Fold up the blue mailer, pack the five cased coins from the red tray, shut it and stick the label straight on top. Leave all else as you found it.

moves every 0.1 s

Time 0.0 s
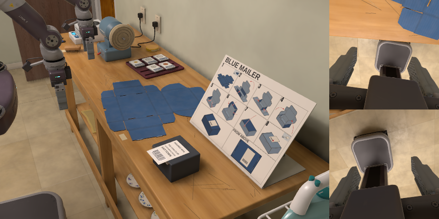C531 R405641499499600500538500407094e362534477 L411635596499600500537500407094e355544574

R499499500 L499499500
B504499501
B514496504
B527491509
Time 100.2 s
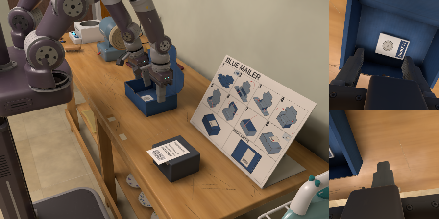C531 R492653523500600500549500413000e460536507 L472657571517598512557500418071e422543564

L479492532501482501500
L478497534501482501500
L477499534502482500500
L477499535502481500500
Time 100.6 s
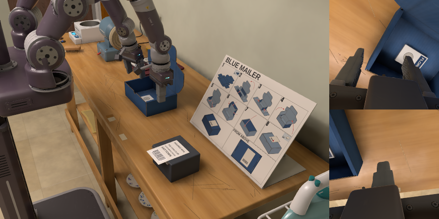C531 R492653523500600500549500413000e460536507 L463655586513598517578501438071e418540571

L477499534502481500500
L478499534502481500500
L477499534502481500500
L478499535502481500500
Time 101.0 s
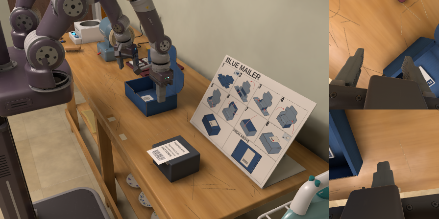C531 R492653523500600500549500413000e460536507 L453655601507597522592502462071e414539577

L479500536502481500500
L482501536502482500500
L487503538502482500500
L492505539502481500500
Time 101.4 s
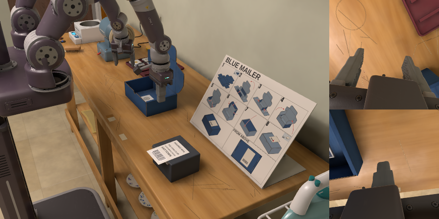C531 R492653523500600500549500413000e460536507 L447656616501597525599502488071e412541586

L499506539502481500500
L504508538502481500500
L507509538502482499500
L509509538502481499500
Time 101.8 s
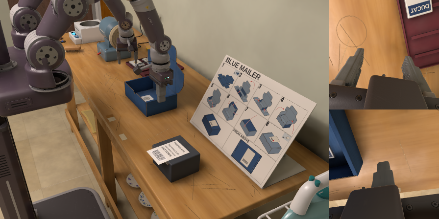C531 R492653523501600500549500413000e460536507 L449660633494596526599502516071e415548595

L509509537502482499500
L510509537502482499500
L510509538502482499500
L510509538502482499500
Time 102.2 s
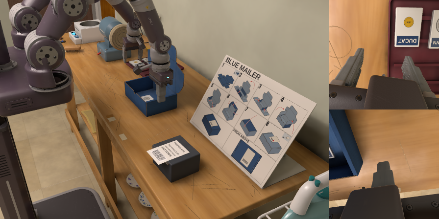C531 R492653523501600500549500413000e460536507 L454664649487596525591501542071e419559604

L510510539502485499500
L510510538502489499500
L506506524502494500500
L502502509
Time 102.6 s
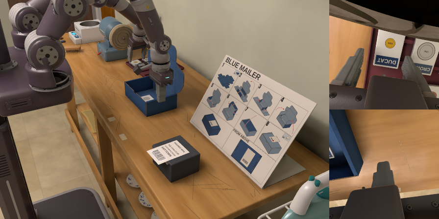C531 R492653523501600500549500413000e460536507 L457668661484596524584501554071e421573611

L500499500501500499500
hold
hold
hold
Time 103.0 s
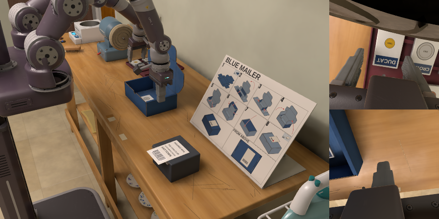C531 R492653523500600500549500413000e460536507 L457668661484596525584500554071e421573611

hold
L499498500
L499498500
L499498500
hold
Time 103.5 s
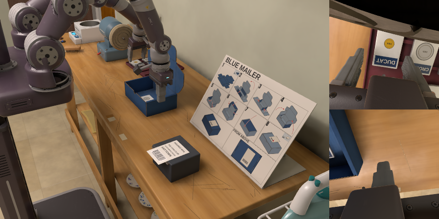C531 R492653523500600500549500413000e460536507 L457667661484596525584500554071e421573611

hold
Re497504499 L499504506
L499509512
L499512510500499500500
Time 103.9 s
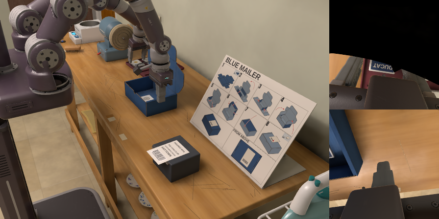C531 R492653523501600500549500413000e459537507 L457670665484596524584500554071e421577613

L500511504
L499513499
L499512499
L499507499
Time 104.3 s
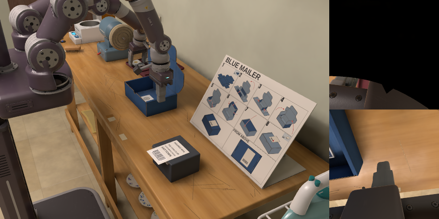C531 R492653523500600500549500413000e459536507 L457675665484596524584500555071e421583614

hold
hold
L500500499500500500477
hold
hold
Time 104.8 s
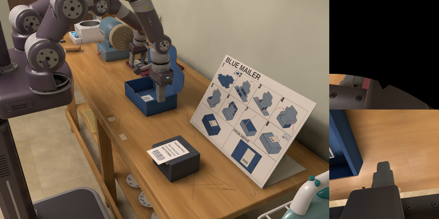C531 R492653523500600500549500413000e459537507 L457676665484596524584500555056e421584614

hold
hold
L500500500501500499491
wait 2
L496483492500503500500
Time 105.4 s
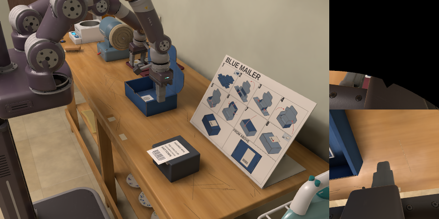C531 R492653523500600500549500413000e459537507 L457676665484596525584500555055e421583613

L493468483500507500500
L490465476500512500500
L489475473500516500500
L490483472500518501500
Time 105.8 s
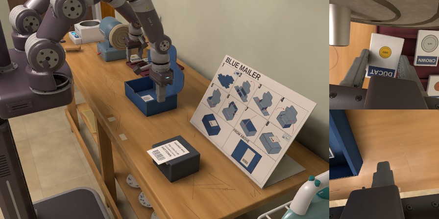C531 R492653523500600500549500413000e459537507 L455665658488595527590499543055e418564608

L491489470499519501500
L491491469499519501500
L491491469499519501500
L490491469500519501500
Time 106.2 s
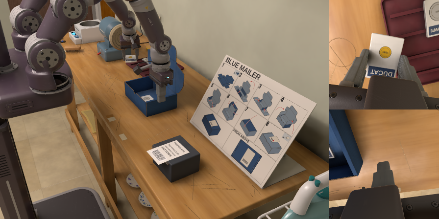C531 R492653523500600500549500413000e459537507 L451660644497595529599500513055e414553600

L490492468500519500500
L490492468499519500500
L491492468499519501500
L491492469500519501500
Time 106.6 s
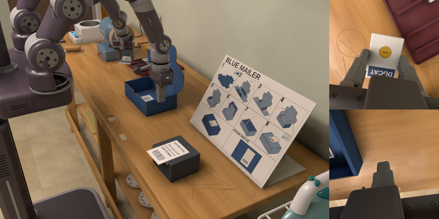C531 R492653523500600500549500413000e459537507 L447657631505595529599500485055e410545593

L492492469500519500500
L494493468500520500500
L498494467499520501500
L503495467499519501500
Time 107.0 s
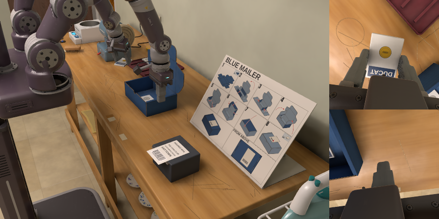C531 R492653523500600500549500413000e459537507 L445654617513595527590500457055e405540586

L507497469500519500500
L511498470500519500500
L515499470499520500500
L516500471499520500500
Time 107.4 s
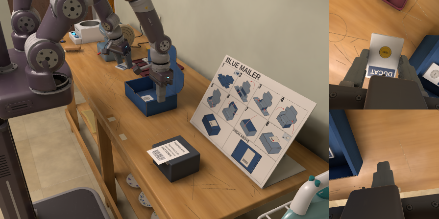C531 R492653523500600500549500413000e459537507 L450653605519596522575501434055e406538580

L517500472500520500500
L517499472500519500500
L517499470499518499500
L521499465499512499500
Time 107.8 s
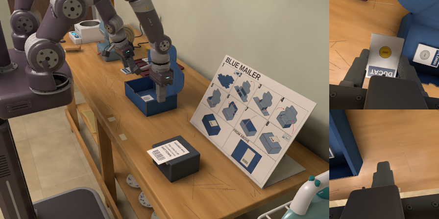C531 R492653523500600500549500413000e459537507 L458653593525596516554500416055e410537576

L525499459
L528500455
L528502454
L525514460
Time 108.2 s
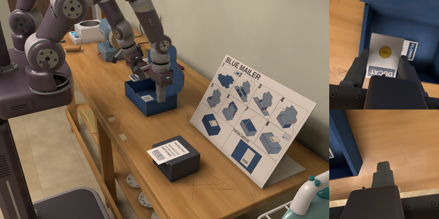C531 R492653523500600500549500413000e459537507 L468654577525596515550501414055e417540565

L521527470
L515541484
L508546496e521540497
L503536501
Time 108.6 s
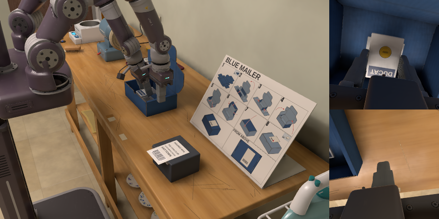C531 R492653523501600500549500413000e459537507 L476670566525596515550501414055e426555560

L500520501
L498508500
hold
hold
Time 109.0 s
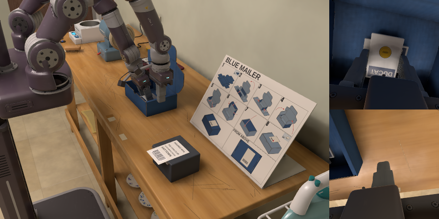C531 R492653523500600500549500413000e459536507 L477675566526596515550500414055e427560560

hold
hold
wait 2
L498499501
hold
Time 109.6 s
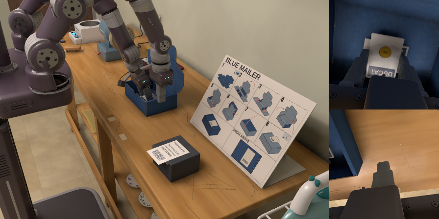C531 R492653523500600500549500413000e459537507 L477675567526596515550500414055e427560560

hold
hold
L499500500
L499501500500501500519
hold
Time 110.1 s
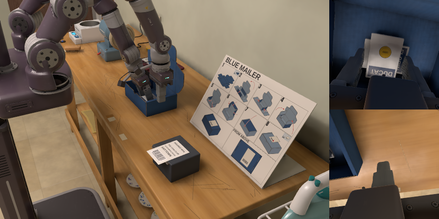C531 R492653523500600500549500413000e459537507 L477676567525596515550500413074e427560560

L499500500500500500500
hold
L498496500
L497478500
L496459501500500500520
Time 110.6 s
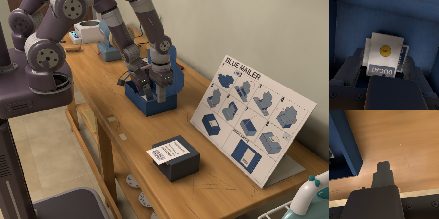C531 R492653523500600500549500413000e459537507 L476672567525596515550500413074e426557560

L491453507
L485457516500499500500
L479472528500498501500
L474486538500498502500
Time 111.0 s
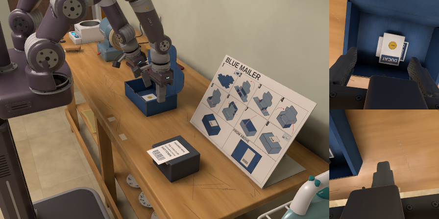C531 R492653523500600500549500413000e459537507 L471655573525596515551500414094e419541564

L471494543500498502500
L470498544500497502500
L470500544
L470499543500498501500
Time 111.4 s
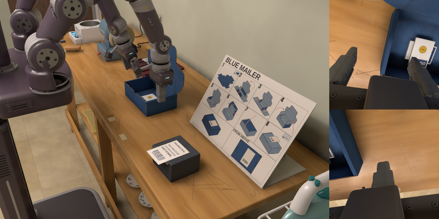C531 R492653523500600500549500413000e459537507 L459654591523596515553500415094e413537576

R499499500 L470499544500497502500
L473500544
L481501546501498501500
L491501548501498501500
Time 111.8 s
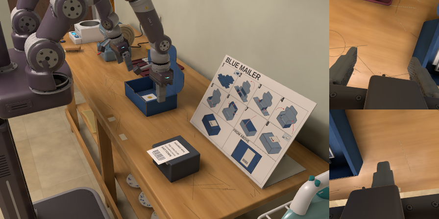C531 R492653523500600500549500413000e459537507 L449654610521597515555501417094e410535588

L505502545501497502500
L516504539
L524504536500498501500
L529503537500498501500
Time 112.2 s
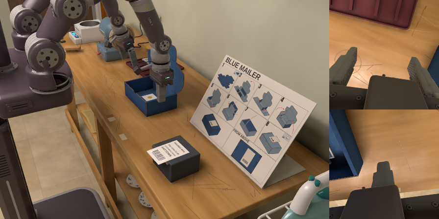C531 R492653523500600500549500413000e459537507 L454657627518597515558502419094e415539599

L532504538500498501500
L533505539501498501500
L533505539501498500500
L531506540500498500500
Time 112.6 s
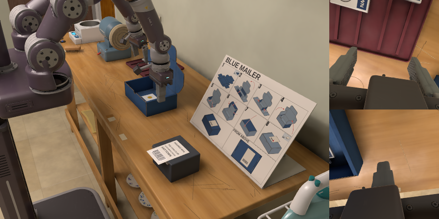C531 R492653523501600500549500413000e459537507 L468659643516598515560503420094e420552606

L526508542500498500500
L519511545501498500500
L510514547501498500500
L502516548
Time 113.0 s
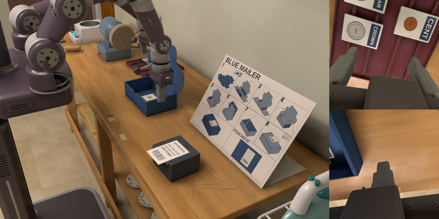C531 R492653523501600500549500413000e459536507 L477663659514598515562503422094e422573615

L498513537
L497507518
hold
hold
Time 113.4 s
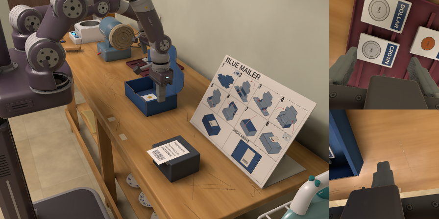C531 R492653524501600500549500413000e459536507 L477668672514598515563503422094e421586619

hold
hold
hold
L499498498
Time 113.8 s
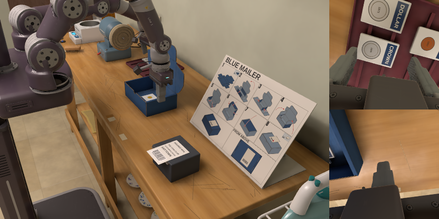C531 R492653523500600500549500413000e459536507 L477668672514598516563503422094e421586619

hold
hold
hold
L494504506500501500500
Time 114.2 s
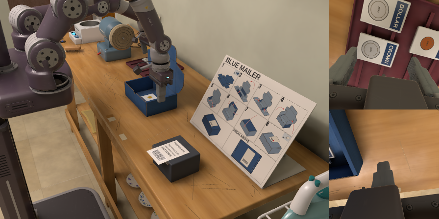C531 R492653523500600500549500413000e459536507 L477667672514598516563503422094e421586619

L490510513
L492513510500501500500
L496513503
L498513499
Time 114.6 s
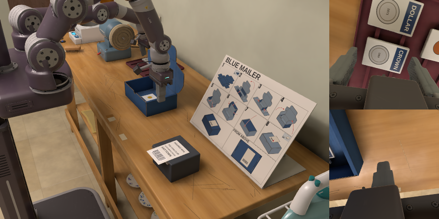C531 R492653523501600500549500413000e459536507 L474673676514598515562503421094e419595620

L499512498
L499506498
hold
hold
